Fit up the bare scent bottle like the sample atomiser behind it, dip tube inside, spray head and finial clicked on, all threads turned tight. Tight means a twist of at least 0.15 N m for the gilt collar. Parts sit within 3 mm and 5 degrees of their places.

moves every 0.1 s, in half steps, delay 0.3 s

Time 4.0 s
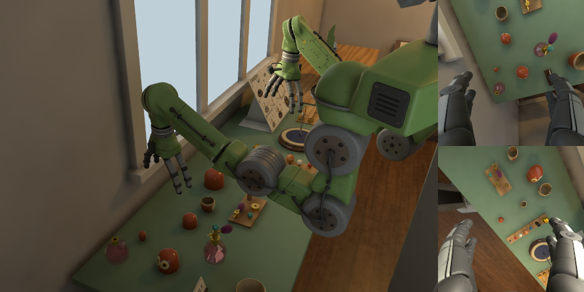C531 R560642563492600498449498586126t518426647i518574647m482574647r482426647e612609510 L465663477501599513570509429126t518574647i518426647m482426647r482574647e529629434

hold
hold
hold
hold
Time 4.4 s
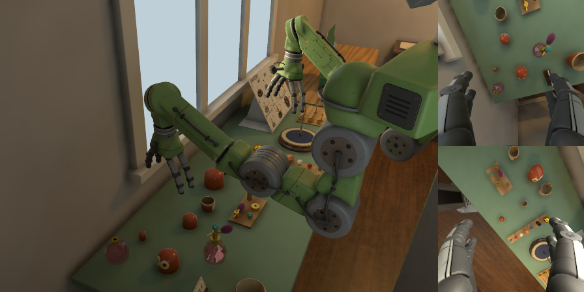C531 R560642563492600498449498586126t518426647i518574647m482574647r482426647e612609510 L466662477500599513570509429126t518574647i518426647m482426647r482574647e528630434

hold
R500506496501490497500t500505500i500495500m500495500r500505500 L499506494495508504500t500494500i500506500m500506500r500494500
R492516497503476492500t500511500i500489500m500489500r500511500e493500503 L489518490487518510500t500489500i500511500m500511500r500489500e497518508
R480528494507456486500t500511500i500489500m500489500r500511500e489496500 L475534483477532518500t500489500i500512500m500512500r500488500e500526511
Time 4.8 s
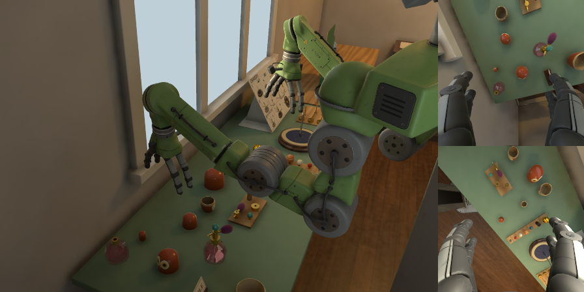C531 R560642563492600498449498586126t518426647i518574647m482574647r482426647e612609510 L466662477500599513570509429126t518574647i518426647m482426647r482574647e529630434

R471538489510436478500t500509499i500489499m500489499r500511499e463518494 L465546474468546527500t500491500i500510500m500510500r500490500e501514508
R469546483512418473500t500506500i500489500m500489500r500511500 L456550464459560531500t500494500i500504500m500504500r500496500
R468550481511408469500t500505500i500489500m500489500r500511500e474512491 L451552462452568534500t500499501i500506501m500506501r500494501e520546506
R470544480508404468500t500506500i500488500m500488500r500512500 L448546466449570533500t500484502i500532500m500532500r500468500
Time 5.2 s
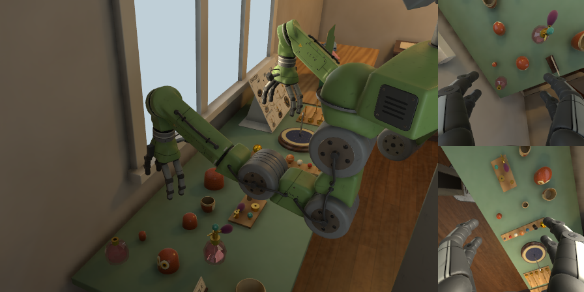C531 R557646562500600500429500571109t518438647i518562647m482562647r482438647e609609509 L462668474492600502555506417108t518562647i518438647m482438647r482562647e529633435

R470544480508404468500t500507500i500489500m500489500r500511500 L448542470446570532500t500501499i500500499m500500499r500500499
R469542485508404468500t500508500i500489500m500489500r500511500 L449536474444570531500t500492500i500510500m500510500r500490500
R470540487507404466500t500508500i500488500m500488500r500512500 L454534479441570530500t500507498i500484498m500484498r500516498
R471538489508404464500t500509500i500488500m500488500r500512500 L457532482438568529500
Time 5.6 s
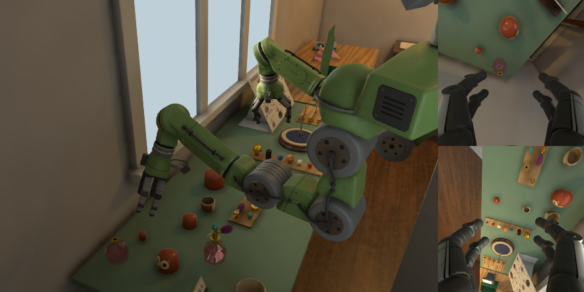C531 R550657559519597514402518509087t518446647i518548647m482548647r482452647e600612506 L449679466464591478509481402078t518551649i518457648m482457648r482543648e533640436

R471536489508404464500t500509500i500488500m500488500r500512500 L462530482438566527500i500489499m500489499r500511499
R473532488506404465500t500509500i500488500m500488500r500512500 L470530480435566526500
R476530489506406465500t500511500i500489500m500489500r500511500 L476528480433564527500e545534463
R480528489509404466500t500512500i500494500m500494500r500506500 L483528477433562527500
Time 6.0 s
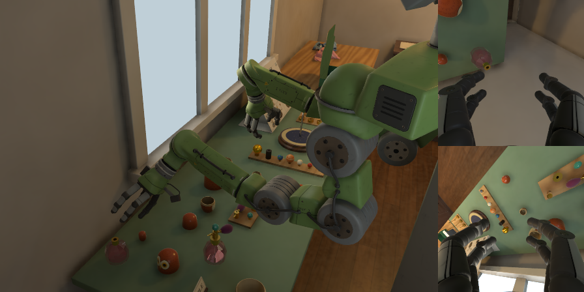C531 R543666557526589536428543445062t518456647i518534647m482534647r482466647e595617499 L437686461433568470472439426096t518557647i518444647m482444647r482556647e540650433

R483524490511404465500t500512500i500496500m500496500r500504500 L491526474431560528500
R487520490511404465500t500504499i500493498m500492498r500507498 L497522473429558528500
R491516493511406465500t500518494i500472488m500472488r500528488 L500516476429556528500
R496512491512406467500t500504500i500501500m500501500r500499500 L503514481429556528500
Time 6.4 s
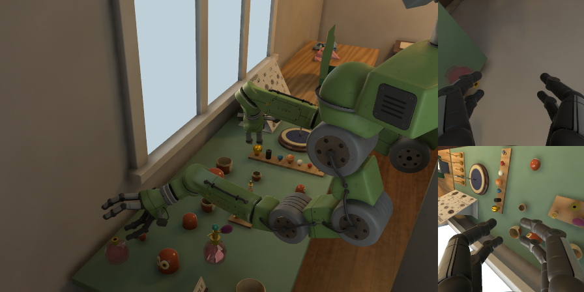C531 R537672556515581557495558419037t518470647i518523647m482523647r482477647e598623491 L431692457410540480463409482100t518558646i518442647m482442647r482558647e549658425

R500508489512408468500t500512497i500489496m500489496r500511496 L505514487431554528500
R503502492510428474500t500495503i500514505m500514505r500486505 L506514493446544521500
R506502493509450481500t500496502 L504512498463532514500
R502502495506460484500 L501508502472524510500
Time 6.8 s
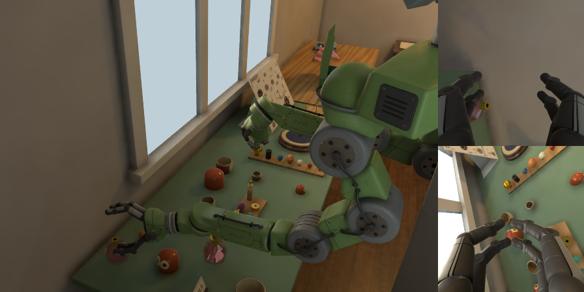C531 R534675554491575566562556445013t518482645i518511643m482511643r482489643e609630484 L430695453401516506488410543100t518558646i518442647m482442647r482558647e558664417

R502502495504462485500 L499508503474522509500
R504500494504462485500 L501510502474522511500
R506502493506460484500 L503512501472526512500
R506502493508458483500e510570502 L503514501468528512500e500526500
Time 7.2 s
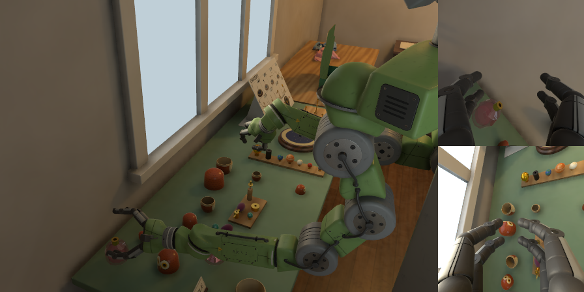C531 R533676552477573564586547478025t518479647i518520646m482520646r482479646e618638482 L431697454404510525510426567100t518558646i518442647m482442647r482558647e562672415

R503502492508458483500e508566503 L503516503468528512500e486502502
R505504491509454481500e512532502 L505520502468530512500e483498501
R503506492510438474500i500501500e514508503 L508528499456542515500e470500500
R502514488514420466500 L512542493445556519500
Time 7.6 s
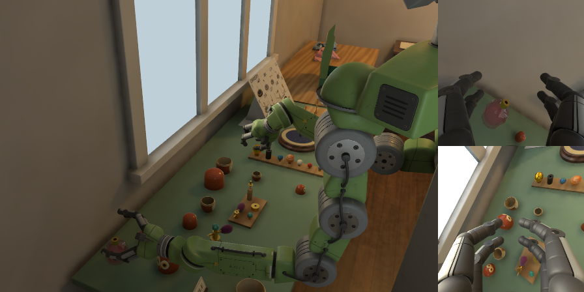C531 R533677551467574558593536507026t518479647i518521646m482521647r482479647e622645481 L430700455409509541530445578100t518558646i518442647m482442647r482558647e562681414

R501514487514416468500 L516546482445560519500
R499514487512422473500 L519542474451556517500
R499512492509442481500e495506513 L519534474463542510500e466492491
R500508496506462489500 L517520479476528506500
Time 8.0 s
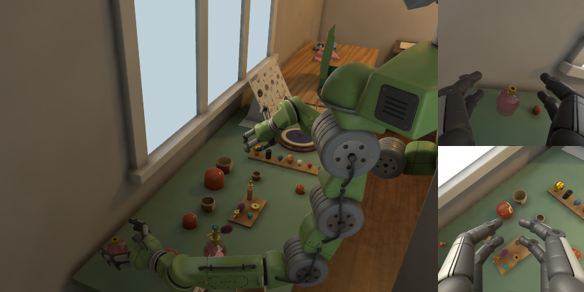C531 R533679548457578545582514555027t518479647i518521646m482521647r482479647e625649482 L432707455426516566562478575100t518558646i518442647m482442647r482558647e556681414

R503502497502480495500 L510510489488516503500
R506500498501494497500
L504498500499500498500
hold
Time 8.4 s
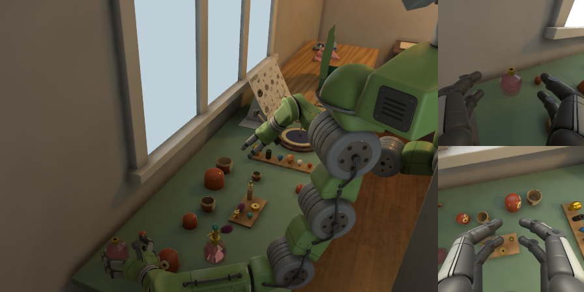C531 R532682546452581532556501583027t518479647i518522646m482521647r482479647e625649484 L436714450444528578582500558100t518558646i518442647m482442647r482558647e546680412

hold
hold
hold
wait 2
R506498499 L504496500
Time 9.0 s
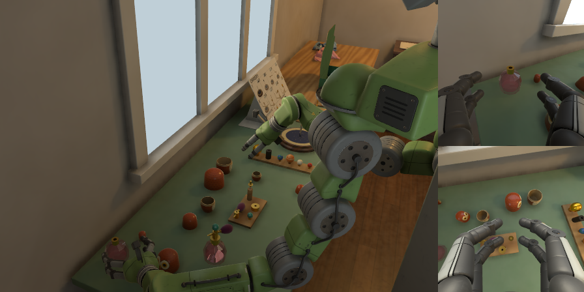C531 R532682546452582532556500583027t518479647i518522646m482521647r482479647e625649484 L436714450445529579582500557100t518558646i518442647m482442647r482558647e545680411

hold
R504498498
R502498499
Re500490500 Lt500495500i500501500m500501500r500499500e496484500
L498510505t500492500i500505500m500505500r500495500
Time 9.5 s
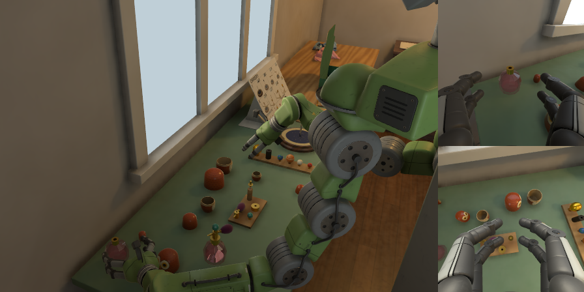C531 R533682546452582532556500583027t518479647i518522646m482521647r482479647e625649484 L436714450445529579582500557100t518558646i518442647m482442647r482558647e546680411

L490524513t500494500
L483546525t500498500i500505500m500505500r500495500
L472556536i500505500m500505500r500495500
L467558549i500505500m500505500r500495500
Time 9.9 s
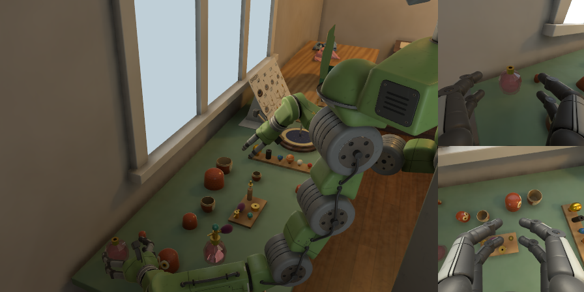C531 R533682546452582532556500583027t518479647i518522646m482521647r482479647e625648484 L436716451445529579582500557091t518552646i518444647m482444647r482556647e544678411

L463548555t500499500i500505500m500505500r500495500
L468534547t500497500i500505500m500505500r500495500
L478520534t500496500i500505500m500505500r500495500
L490508517i500505500m500505500r500495500
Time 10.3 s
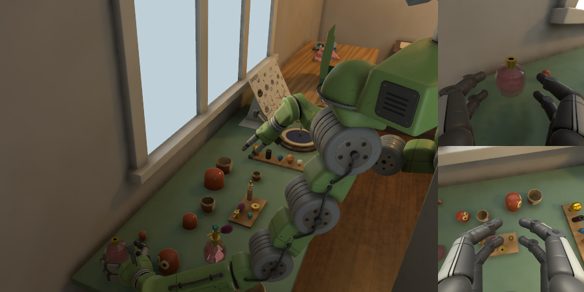C531 R533682546452582532556500583027t518479647i518522646m482521647r482479647e625648484 L429727460446528579582500557085t518551646i518450647m482450647r482550647e534675413

Lt500497500i500505500m500505500r500495500
Lt500497500i500505500m500505500r500495500
Lt500496500i500505500m500505500r500495500
Lt500496500i500505500m500505500r500495500
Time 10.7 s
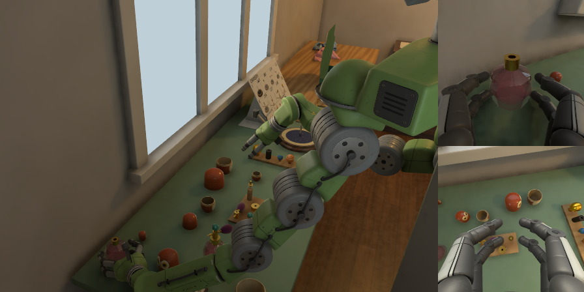C531 R533682546452582532556500583027t518479647i518522646m482521647r482479647e625648484 L424732467445529579582500557075t518547646i518456647m482456647r482544647e523670415

Lt500495500i500499500m500501500r500499500
Lt500495500i500499500m500499500r500500499
Lt500495500r500500499
Lt500494500i500512499m500512499r500489499
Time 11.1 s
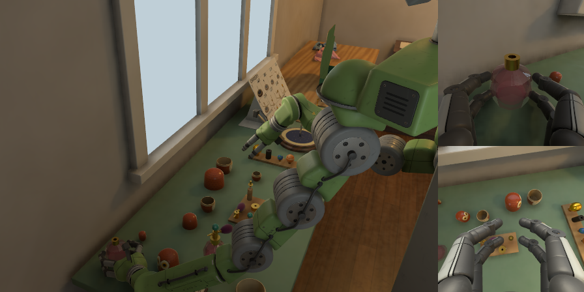C531 R533682546452582532556500583027t518479647i518522646m482521647r482479647e625648484 L424732466445529579582500557067t518543646i518459647m482460647r482541647e523670415

Lt500485498i500526495m500526495r500476496
Lt500477495i500538490m500538489r500465491
Lt500476494i500535490m500536490
Lm500534491r500465491
L504496500
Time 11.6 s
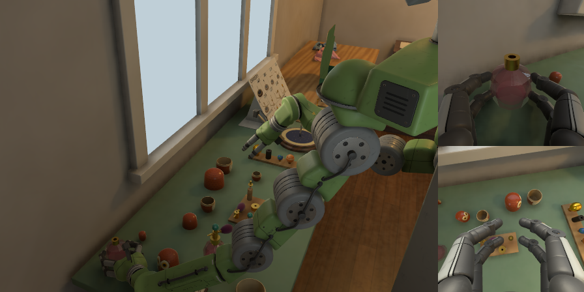C531 R533682546452582532556500583027t518479647i518522646m482521647r482479647e625648484 L424732466445529579582500557062t519539647i518461646m482462646r482539646e523670415

L504480500
L502456499
L499420498
L504396498
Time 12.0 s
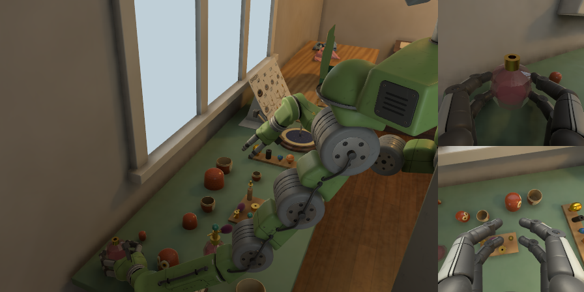C531 R533682546452582532556500583027t518479647i518522646m482521647r482479647e625648484 L424731467445529579582500557061t519539646i518461646m482462646r482539646e523670415

L509384500
L516386506
L537400515502508499500
L561420524501520497500
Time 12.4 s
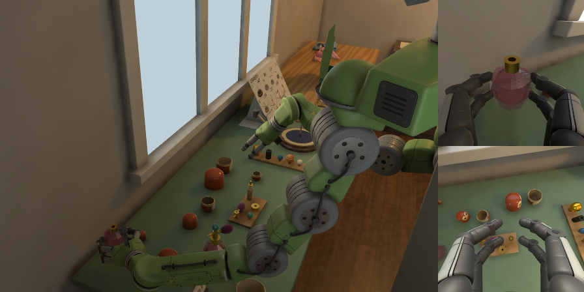C531 R533682546452582532556500583027t518479647i518522646m482521647r482479647e625648484 L424714466445530578582500557060t519538646i518462646m482462646r482539646e532674415

L580448533500530496500
L594474540499536494500
L599492542499538494500
L602496543500538496500
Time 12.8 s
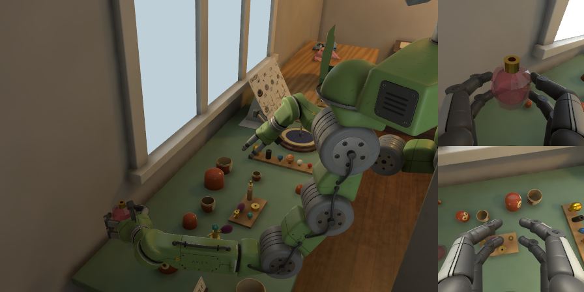C531 R533682546452582532556500583027t518479647i518522646m482521647r482479647e625648484 L434695470453531583587499550060t519538646i518462646m482462646r482539646e540675415

L602498543502538495500
L602498543502536495500
L604498544502536495500
L602498545502536495500t499478495i500533491m500535490
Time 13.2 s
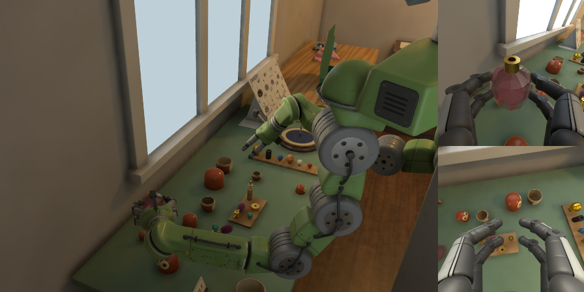C531 R533682546452582532556500583027t518479647i518522646m482521647r482479647e625648484 L456694479478534591597496525060t519538646i518462646m482462646r482539646e546676415

L602498543504538494500
L602498543504538494500
L602500545504536494500
L602498543504536494500
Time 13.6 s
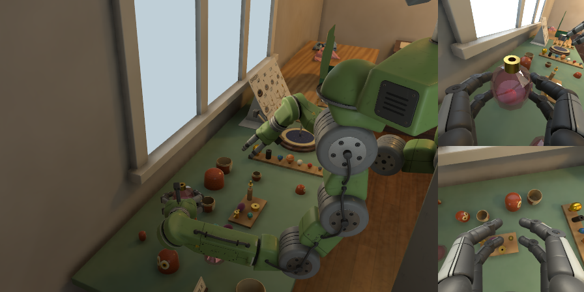C531 R533682546452582532556500583027t518479647i518522646m482521647r482479647e625648484 L478694489503534594600492500060t519538646i518462646m482462646r482539646e552677416

L603498542503528497500
L604498544504518500500
L608498543505510502500e555508481
L607498541504508505500e556508473
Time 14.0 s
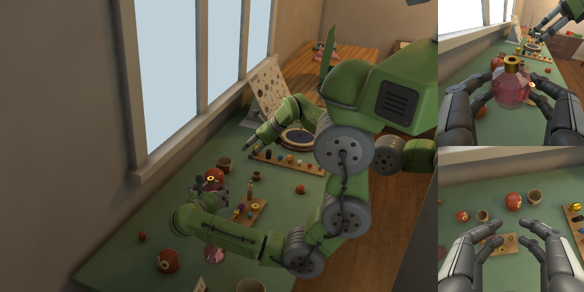C531 R533682546452582532556500583027t518479647i518522646m482521647r482479647e625648484 L500694498528532591596488475060t519538646i518462646m482462646r482539646e556677417

L605498542504506505500
L606498543505506502500
L605500542503506503500
L605500542504506505500
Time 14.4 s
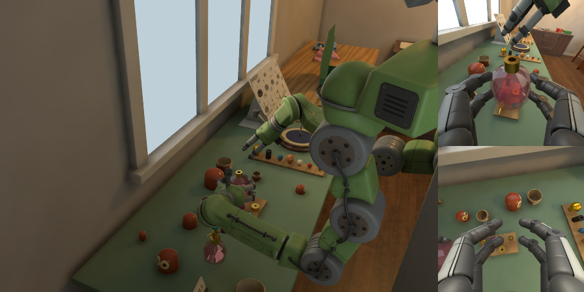C531 R533682546452582532556500583027t518479647i518522646m482521647r482479647e625649484 L523694507533531589594491468060t519538646i518462646m482462646r482539646e567678413

L605500542504508505500
L605500542503508503500
L605502542503506503500
L605504542504506505500
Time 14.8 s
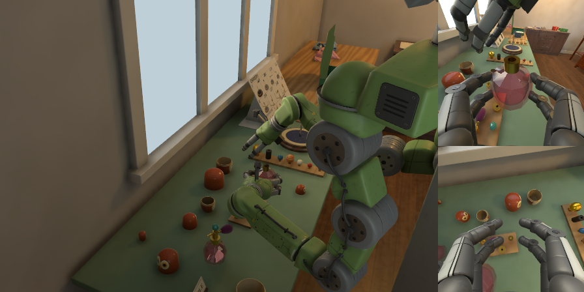C531 R533682546452582532556500583027t518479647i518522646m482521647r482479647e625648484 L546694517536531588593495464060t519538646i518462646m482462646r482539646e573677404

L600520539506506504500
L592540536505506502500
L568570525
L541594515501502502500
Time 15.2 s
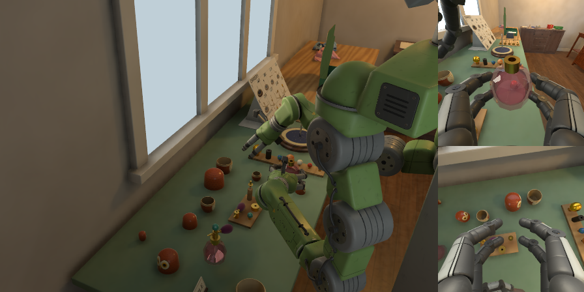C531 R533682546452582532556500583027t518479647i518522646m482521647r482479647e625648484 L568694526539530587592499460060t519538646i518462646m482462646r482539646e570677399

L520608506
L507608501
L501576497
L500532496
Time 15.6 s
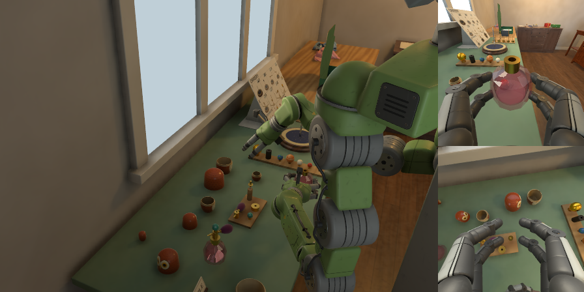C531 R533682546452582532556500583027t518479647i518522646m482521647r482479647e625648484 L580710531540529587591500458060t519538646i518462646m482462646r482539646e566678401

hold
hold
hold
hold
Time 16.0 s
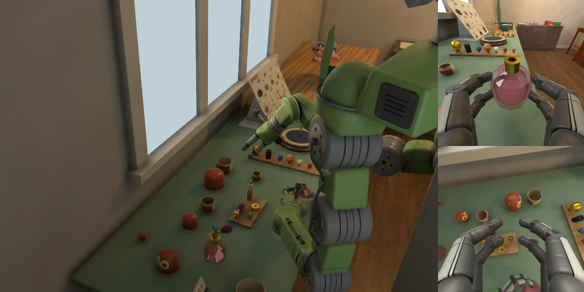C531 R533682546452582532556500583027t518479647i518522646m482521647r482479647e625648484 L581724531540529587591500458060t519538646i518462646m482462646r482539646e565680404

L500526500
L500548500
L501542497
L501520497
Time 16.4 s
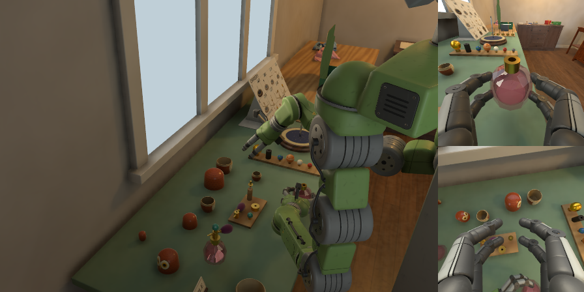C531 R533682546452582532556500583027t518479647i518522646m482521647r482479647e625648484 L581724531540529587591501458060t519538646i518462646m482462646r482539646e565680404

L501508497
Li501533491m501535490r501465490
hold
hold
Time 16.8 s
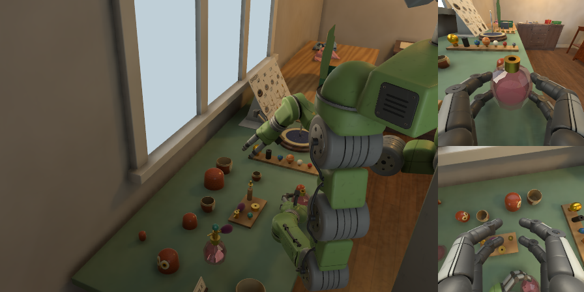C531 R533682546452582532556500583027t518479647i518522646m482521647r482479647e625648484 L581731531540529587591501458060t519538646i518462646m482462646r482539646e565681407

R500512500500502500500
R499528498499506498500 Li501533491m501534490r501466490
R501550497499512498500 Li501533491m501534490r501466491
R501566497498514501500 Li501533491m501534490r501466491
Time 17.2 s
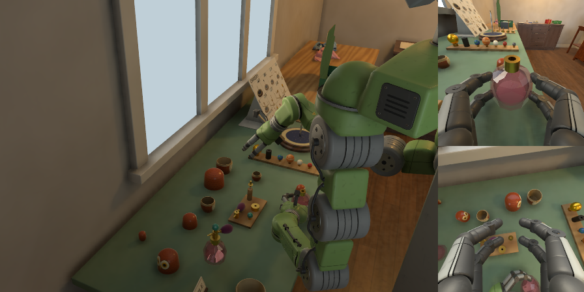C531 R533682546452582532556500583027t518479647i518522646m482521647r482479647e625648484 L581731532540529587591501458060t519538646i518462646m482462646r482539646e565681408

R500568500500514500500 Li501533491m501534490r501466490
R499562498500512500500 Li501533491m501534490r501466490
R501548497500508500500 Li501533491m501534490r501466491
R502534499e502500499 Li501533492m501534491r501466491
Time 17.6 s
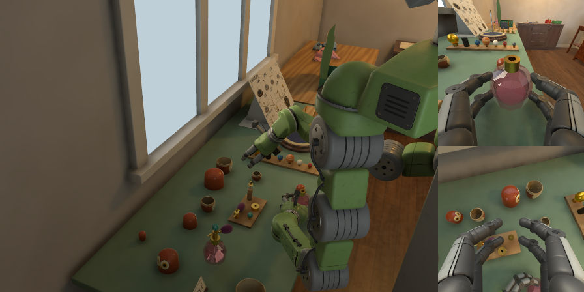C531 R533694546456583535563500578027t518479647i518522646m482521647r482479647e625652483 L581731532540529587591501458060t519538646i518462646m482462646r482539646e565681408

R502516499e500496500 Li501533492m501534491r501466491
R502504499 Li501533491m501534490r501466490
Li501533491m501534491r501466491
Li501533491m501534491r501466491
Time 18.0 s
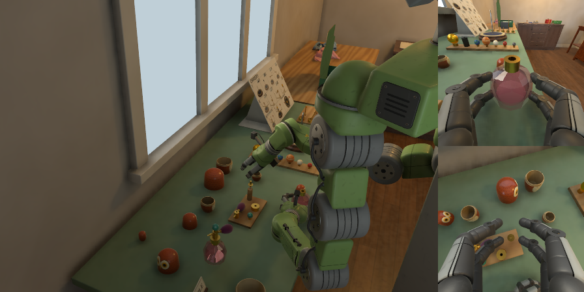C531 R533704546458583537567500575027t518479647i518522646m482521647r482479647e625655483 L581731532540529587591501458060t519538646i518462646m482462646r482539646e565681408

Li501533491m501534491r501466491
Li501533491m501534491r501466491
Li501533491m501534491r501466491
Li502533491m501534491r501466491
Li502533491m502534491r502466491
Li502533491m502534491r502466491
R499500498 Li502533491m502534491r502466491
Li502533491m502534491r502466491
Li502533491m502534491r502466491
Li502533491m502534491r502466491
Li502533491m502534491r502466491
Li502533491m502534491r502466491
R500510500t500505500i500495500m500495500r500505500 Lt499480496i502531492m502531492r502468492
R498528501 Lt499481496i502529493m502530493r502470493
R496540502t500505500m500495500r500505500 Lt499482496i502528493m502529493r502471493
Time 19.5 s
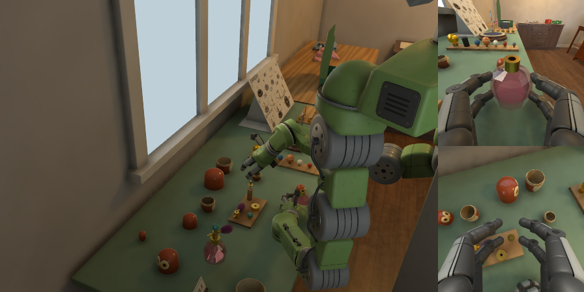C531 R533704546458583537567500575027t518479647i518522646m482521647r482479647e625654483 L581731532540529587591501458060t519538646i518462646m482462646r482539646e565681408

R496542502t500505500i500495500m500495500r500505500 Li502527494m502528494r502472494
R498530501t500505500m500495500r500505500 Lt499483497i502526494m502527494r502472494
R499514498t500505500i500495500m500495500r500505500 Li502526494m502527494r502473494
R501502497t500505500i500495500m500495500r500505500 Li502525494m502526494r502473494
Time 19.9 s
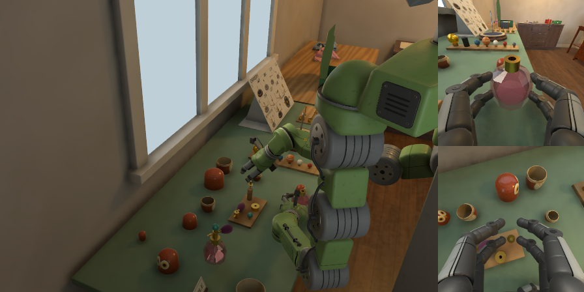C531 R532709546458583537567500575018t518484647i518517646m482517647r482483647e624656483 L581731532540529587591501458060t519538646i518462647m482462646r482539646e565681408

Rt500505500i500495500m500495500r500505500 Li502525494m502526494r502473494
R502498499t500505500i500495500m500495500r500506500 Li502525495m502526495r502473495
Rt500504500i500495500m500499499r500501499 Lt499483497i502525495m502526495r502473495
Ri500495500r500500499 Li502524495m502526495r502473495
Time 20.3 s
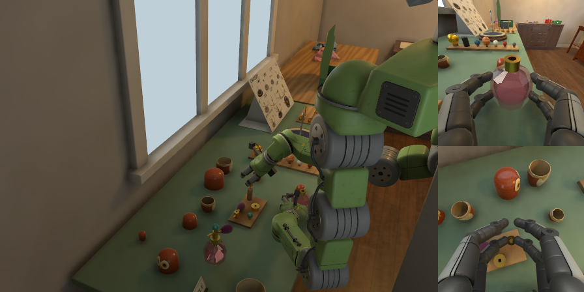C531 R532714546458583537567500575006t518490647i518512647m482511647r482488647e624657483 L581731532540529587591501458060t519539646i518462647m482462646r482539646e565681408

Rt500503498i500496498m500493497r500507497 Li502524495m502526495r502473495
Ri500496497m500491497r500509497 Li502524495m502526495r502473495
Li502524495m502526495r502473495
R502486499i500496498 Li502524495m502526495r502473495
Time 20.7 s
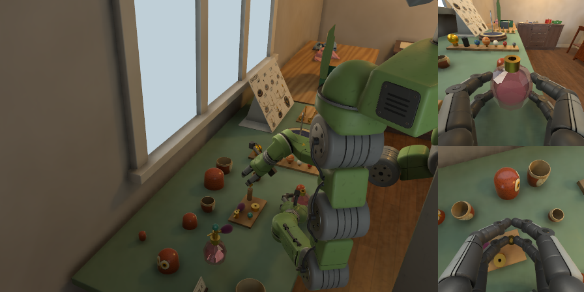C531 R532714546458583537567500575000t518494647i518508647m482511647r482489647e624657483 L581731532540529587591501458060t519539646i518462647m482462646r482539646e565681408

R502466499t500503499 Li502524495m502526495r502473495
R502440499 Li502524495m502526495r502473495
R502414499m500492497 Li502524495m502526495r502473495
R519406494500502500500 Li502524495m502526495r502474495
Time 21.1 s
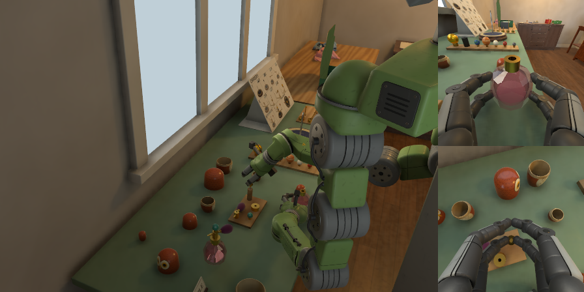C531 R532713546458583537567500575000t518495646i518508646m482510647r482489647e624657483 L581731532540529587591501458060t519539646i518462647m482462646r482539646e565681408

R549422483499506498500 Li502524495m502526495r502474495
R575444476499508498500 Li502524495m502526495r502473495
R593468473500510500500e568504462 Li502524495m502526495r502473495
R603484471500510500500e576510454 Li502524495m502526495r502473495
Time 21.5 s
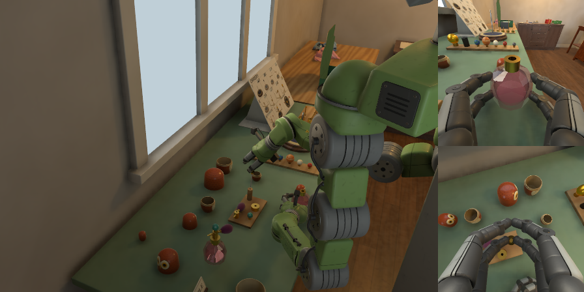C531 R533696546458582538567500574000t518495646i518508646m482510647r482489647e625653482 L581731532540529587591500458060t519539646i518462647m482462646r482539646e565681408

R604488468499512498500e575512452 Li502524495m502526495r502474495e499500498
R602486469499512498500e573518453 Li502524495m502526495r502474495e500496500
R602488469499512498500t500502499i500496499e570524450 Li502524495m502526495r502473494e500496500
R597494471499510498500e564524452 Li502524495m502526495r502473494e500496500
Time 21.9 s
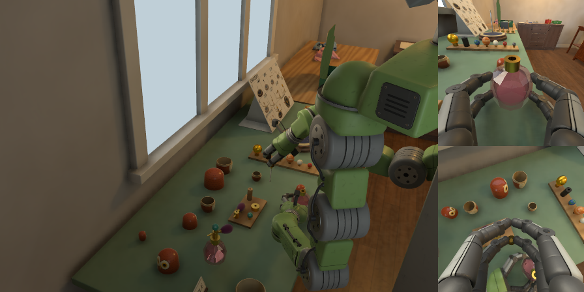C531 R552688540460582540572500570000t518495646i518508646m482510647r482489647e640653474 L581731532540529587591501458060t519539646i518462647m482462646r482539646e565681408

R585504474499510498500e554522455 Li502524495m502526495r502473494e500496500
R562518482499508498500e540518465 Li502524495m502526494r502473494
R533532490i500497498e524522479 Li502524495m502526494r502474494e501502497
R514530496e511518491 Li502524495m502526495r502474495
